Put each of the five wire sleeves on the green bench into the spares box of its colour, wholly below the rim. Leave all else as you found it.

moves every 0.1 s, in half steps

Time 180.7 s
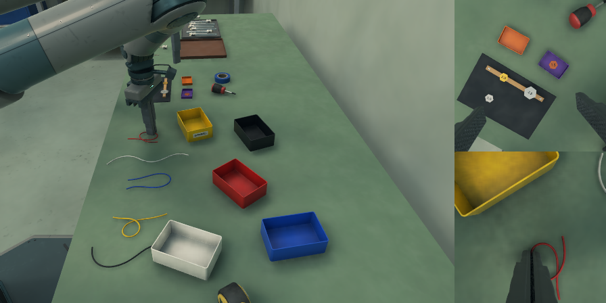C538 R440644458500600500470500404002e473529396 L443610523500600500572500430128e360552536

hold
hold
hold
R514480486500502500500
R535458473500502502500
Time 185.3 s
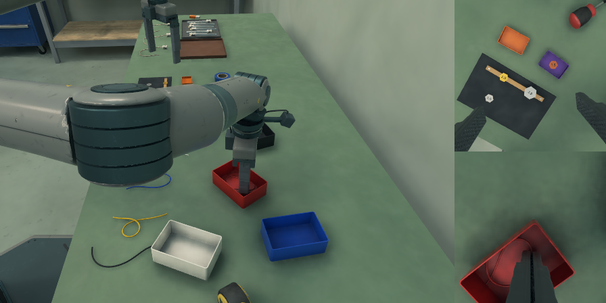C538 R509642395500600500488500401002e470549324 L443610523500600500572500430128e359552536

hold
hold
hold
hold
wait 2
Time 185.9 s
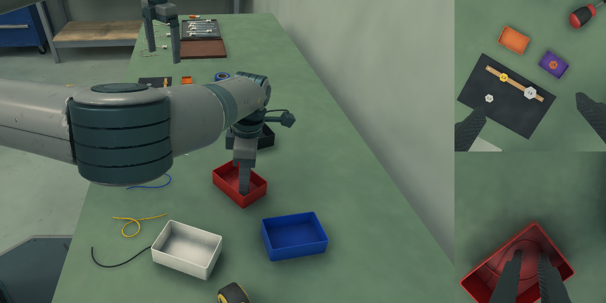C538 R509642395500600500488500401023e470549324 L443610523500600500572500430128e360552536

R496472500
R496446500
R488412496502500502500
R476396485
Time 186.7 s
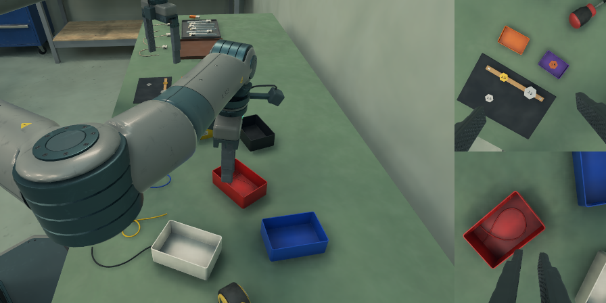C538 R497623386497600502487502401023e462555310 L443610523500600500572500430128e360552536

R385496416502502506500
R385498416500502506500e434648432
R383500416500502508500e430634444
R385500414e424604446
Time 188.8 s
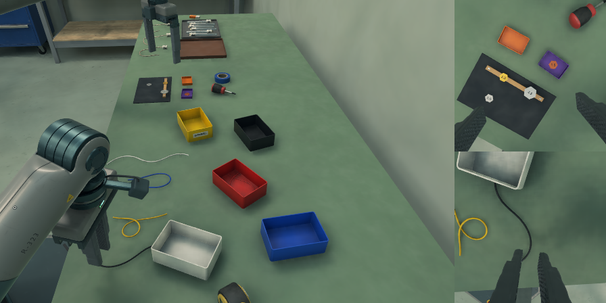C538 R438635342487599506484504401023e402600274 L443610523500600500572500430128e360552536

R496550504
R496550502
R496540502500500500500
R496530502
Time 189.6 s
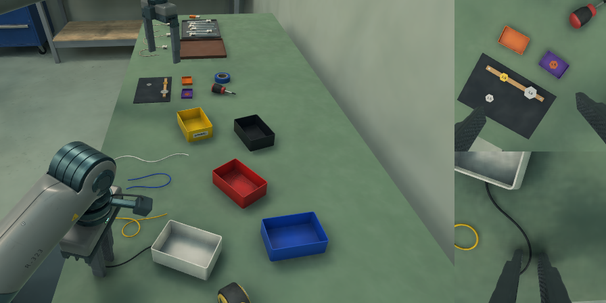C538 R438644343486599506483504401023e398603274 L443610523500600500572500430128e360552536

hold
R498502502502500500500
hold
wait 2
R508482510
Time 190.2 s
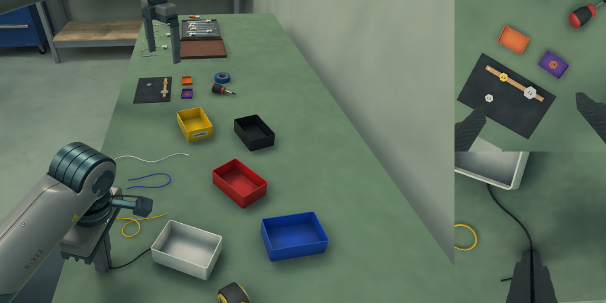C538 R438644342486599506483503401002e398603274 L443610523500600500572500430128e360552536

R520462517502502498500
R535434523502504498500
R545412527500506498500
R551396534498508498500
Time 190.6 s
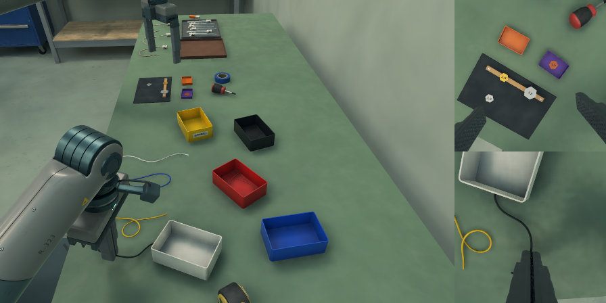C538 R443636345487599507482505402002e407600275 L443610523500600500572500430128e360552536

R557386540496510498500
R557380546496510498500
R557378550498512498500e617410540
R552378558498512498500e613400545
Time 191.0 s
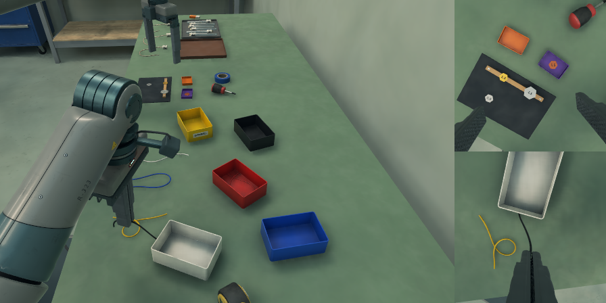C538 R453617352489599506476503403002e426589280 L443610523500600500572500430128e360552536

R548380565498512498500e607396549
R540388579498512496500e606400561
R531398593496512496500
R527420609496514496500
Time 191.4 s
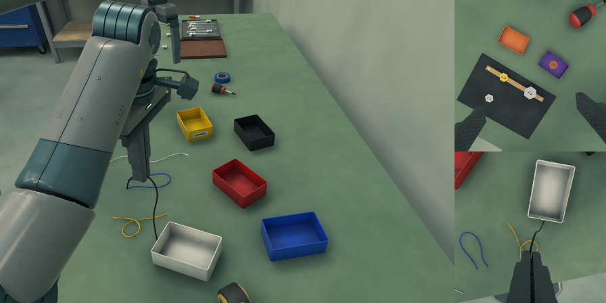C538 R460599364491599505469502405002e443572289 L443610523500600500572500430128e360552536

R528440621498514496500
R536462629498514496500
R544474629498514496500e577418600
R552484630498514496500e563402596
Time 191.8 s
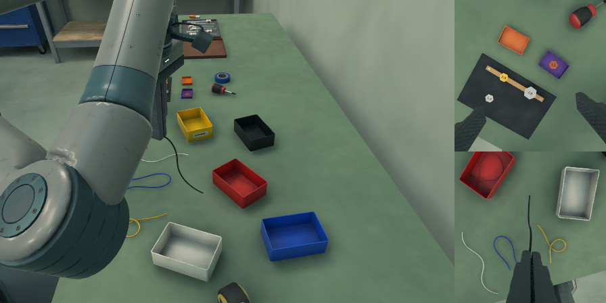C538 R466592384492600503462500407001e459560305 L443610523500600500572500430128e360552536

R560488630498514496500e551392596
R566492630498514496500e545392601
R568494628500514494500e537396605
R568498626500514494500e531404609
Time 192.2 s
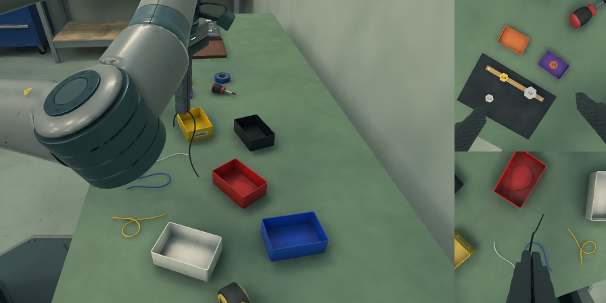C538 R476590405494600502455499411001e467543322 L443610523500600500572500430128e360552536

R570500624500514494500e529418615
R570502624500512494500e528436623
R572504624500512494500e528452629
R570506624500512494500e520452633
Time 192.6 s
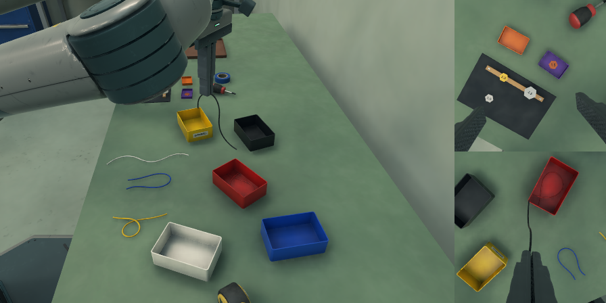C538 R488590425496600501449499414001e472530341 L443610523500600500572500430128e360552536

R572506622500512494500e512450636
R570504620500512494500e508460638
R569504614500510494500e508478636
R561504600500510494500
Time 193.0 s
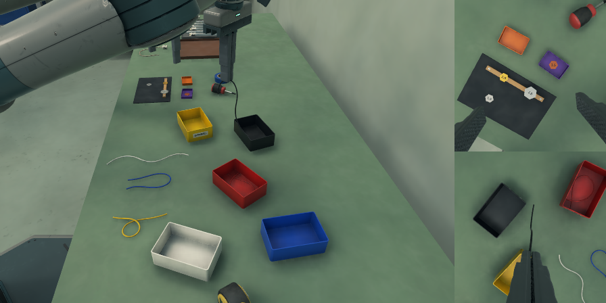C538 R499591445498600500443499418001e473523363 L443610523500600500572500430128e360552536

R551504584
R538502563502506496500
R529502547
R517500527
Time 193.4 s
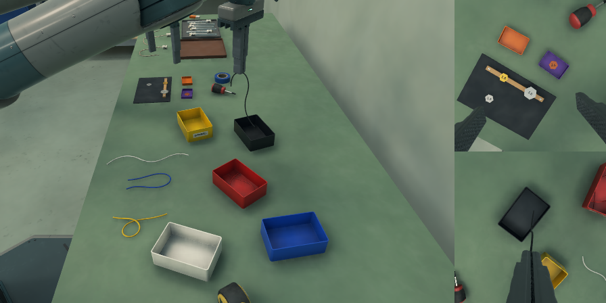C538 R507592457499600500440500420001e474523377 L443610523500600500572500430128e360552536

R508500514500502498500
hold
R498498500
hold
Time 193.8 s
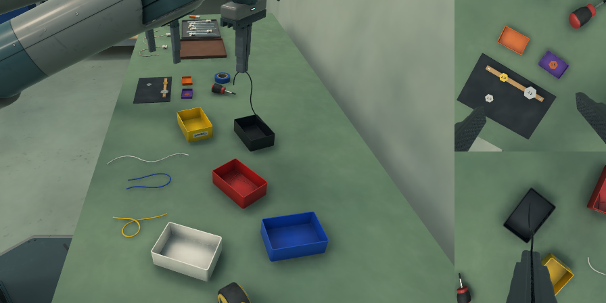C538 R508593458500600500439500421001e474523380 L443610523500600500572500430128e360552536

hold
hold
hold
R496496500
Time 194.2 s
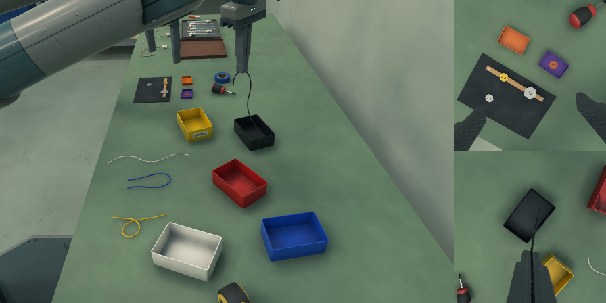C538 R508593458500600500439500421001e474523379 L443610523500600500572500430128e360552536

hold
hold
hold
R496522500
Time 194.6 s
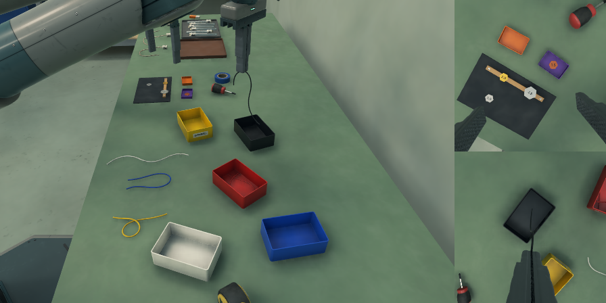C538 R508592458500600500439500421001e474523379 L443610523500600500572500430128e360552536

R498548502500502498500
R500576504500504498500
R504586508500506500500
R506590510500510500500e515546522
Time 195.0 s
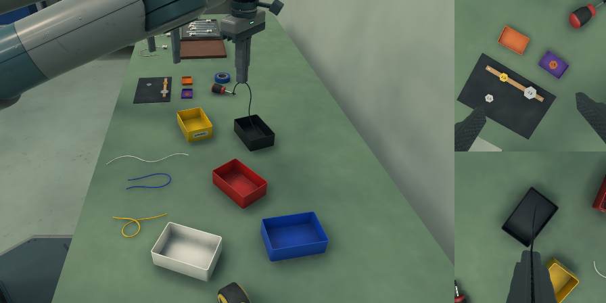C538 R508602459500600500438500422001e475527380 L443610523500600500572500430128e360552536

R508590514500514500500e515550528
R512590514500518500500
R516588510500520500500
R522584497500524500500e507534524
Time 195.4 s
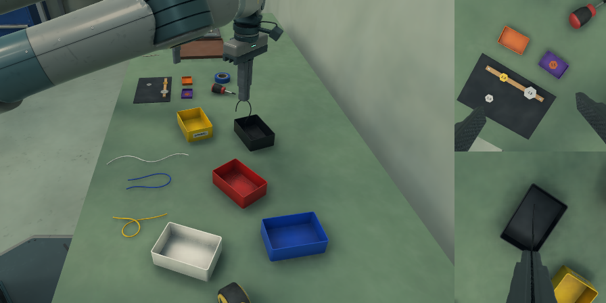C538 R511617461500600500431500428001e477534384 L443610523500600500572500430128e360552536

R527580481502526498500e506522514
R531568461502528498500e504512498
R534560447502526498500e506516484
R532558443500524500500e506518486
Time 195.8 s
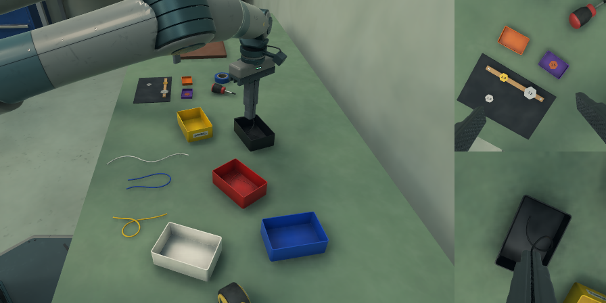C538 R516630457500600500421500438001e478536383 L443610523500600500572500430128e360552536

R530562447500522500500e504514496
R525560461500518500500e502510512
R519550473500514498500e499504520
R510532484
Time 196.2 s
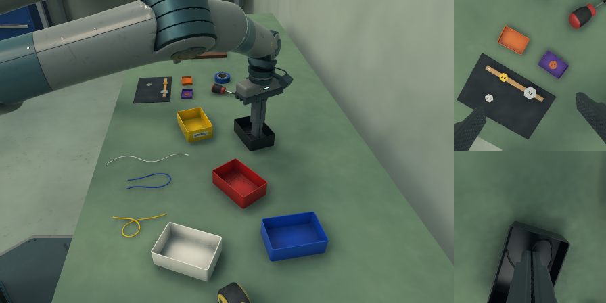C538 R521640449500600500415500447001e478537383 L443610523500600500572500430128e359552536

hold
hold
hold
hold
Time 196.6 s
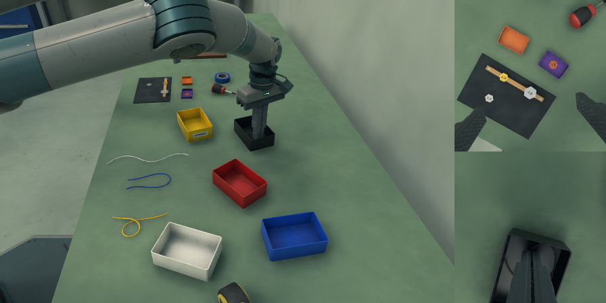C538 R521642448500600500414501449001e478537383 L443610523500600500572500430128e359552536

R496496500500500500521
hold
hold
hold
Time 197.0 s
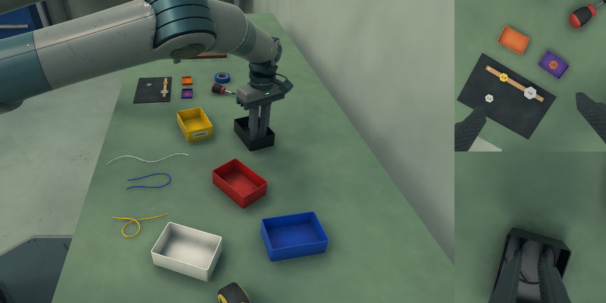C538 R521642448500600500414500449022e478537383 L443610523500600500572500430128e360552536

hold
hold
hold
hold
R498474500
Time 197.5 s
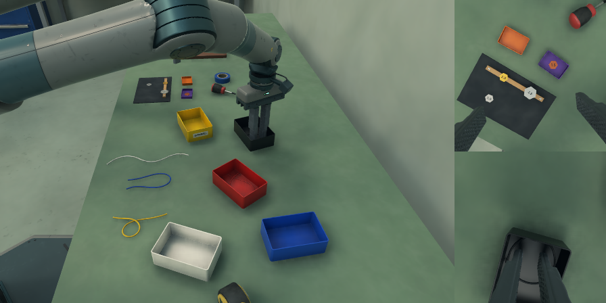C538 R521642448500600500414500449022e478537383 L443610523500600500572500430128e360552536

R496448500
R490414496500492500500
R476396487498482500500
R451408466498470500500
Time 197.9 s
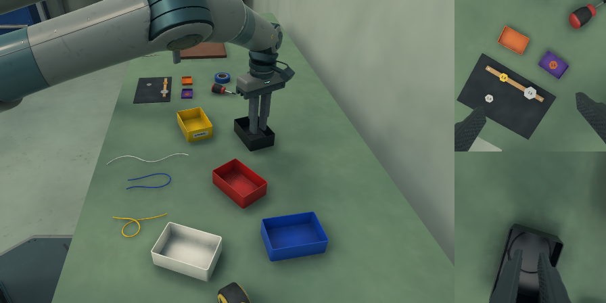C538 R520632448500600500416501446022e477532380 L443610523500600500572500430128e359552536

R424434448498464500500
R402464429500460502500
R390482423500460502500
R384492420500460502500
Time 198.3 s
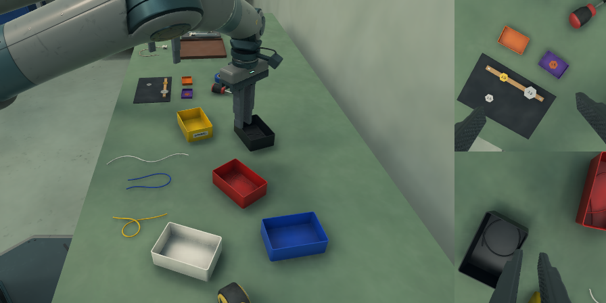C538 R507623438501600500429501430022e474524365 L443610523500600500572500430128e360552536

R382498420498462502500
R382498420498462502500
R382500418498462502500e483510403
R382498418500462502500e481518403
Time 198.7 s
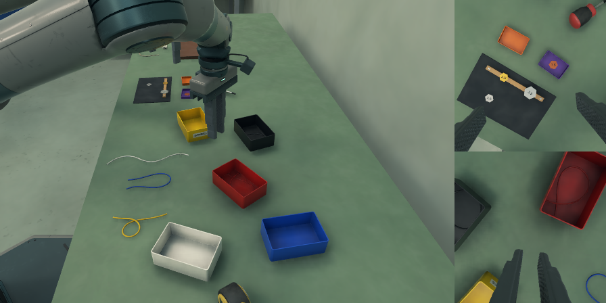C538 R489623426501600500446501416022e471522349 L443610523500600500572500430128e360552536

R382500418500464502500e481526405
R382498418498464502500e479526407
R382500418498462500500e479534413
R384502418498460500500e479542415
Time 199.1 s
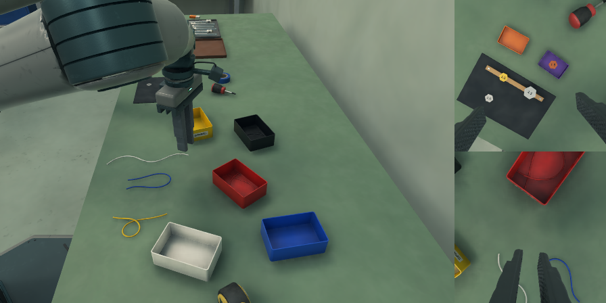C538 R473623414501600501462501408022e467527332 L443610523500600500572500430128e360552536

R386508420498460502500e480552419
R400524431498462502500
R420542446498464502500
R447552464498470502500
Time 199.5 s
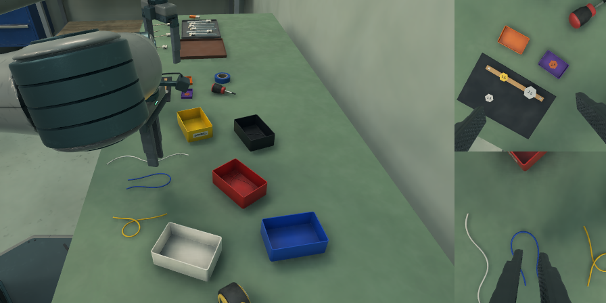C538 R454626401501600501485501401022e464536320 L443610523500600500572500430128e360552536

R469550479498476502500
R484534492
hold
hold
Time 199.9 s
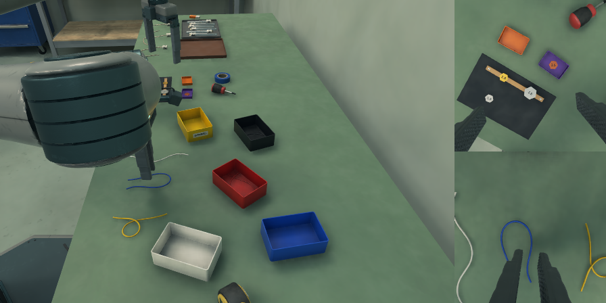C538 R451633399500600500495500400022e465539319 L443610523500600500572500430128e360552536

hold
R498498498
hold
R498508498
R498528498
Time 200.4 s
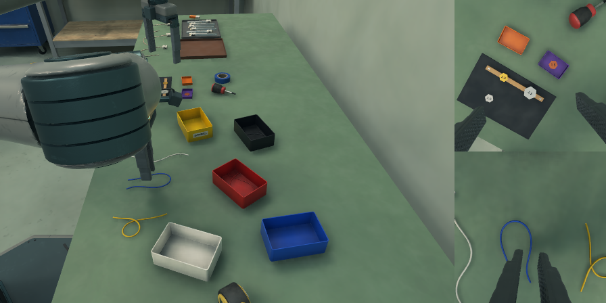C538 R451633398500600500496500400022e465539319 L443610523500600500572500430128e360552536

R498544496
R498552496
R498548498
R498538500
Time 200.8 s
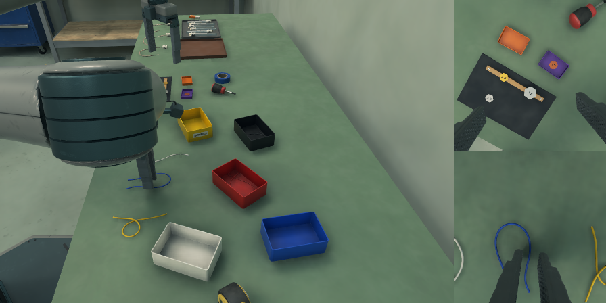C538 R451641398500600499496499400022e467541322 L443610523500600500572500430128e360552536

R496524500
hold
hold
hold
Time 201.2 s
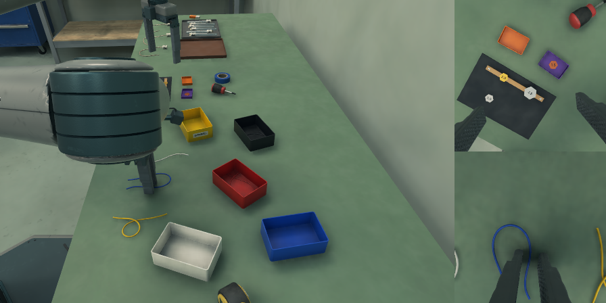C538 R451644398500600500496500400022e467541323 L443610523500600500572500430128e360552536

R498500500500500500478
hold
hold
hold
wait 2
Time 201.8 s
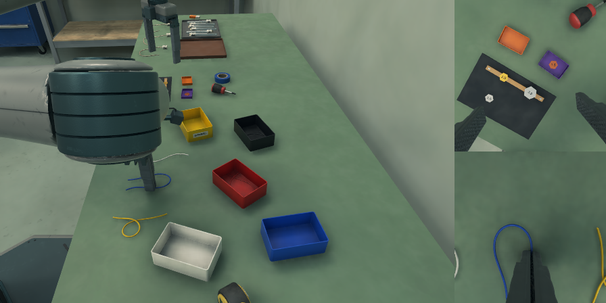C538 R451644398500600500496500400002e467541323 L443610523500600500572500430128e360552536

R512480492500498500500e491514476
R529456483
R551426472
R567404462500498500500
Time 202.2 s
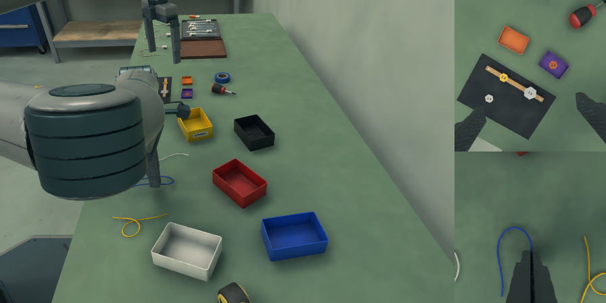C538 R456637395499600500496500400002e464546315 L443610523500600500572500430128e360552536

R577394454500496498500
R586392451
R590396445498496500500
R596400441496496500500
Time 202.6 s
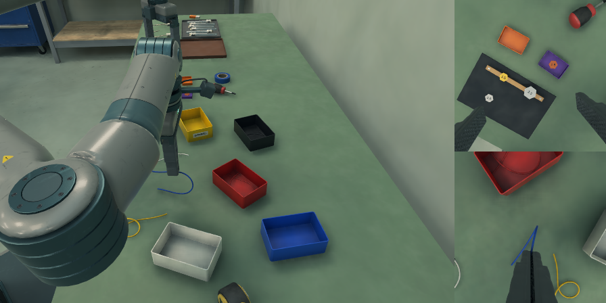C538 R470621388499600502499502400002e458562304 L443610523500600500572500430128e360552536

R598406437496496500500
R602410433496496498500
R606416431498496498500
R610422429498496498500
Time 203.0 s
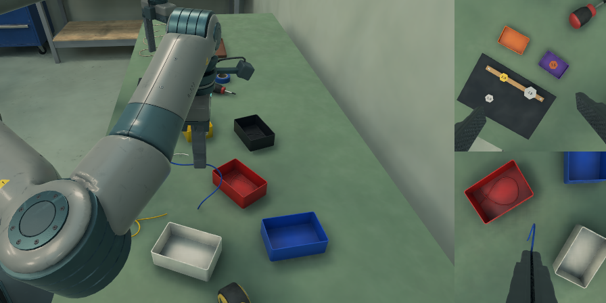C538 R487607378499600501501501400002e457568303 L443610523500600500572500430128e360552536

R614430427
R616436426496496496500
R620446424
R620454424498496496500e504430510
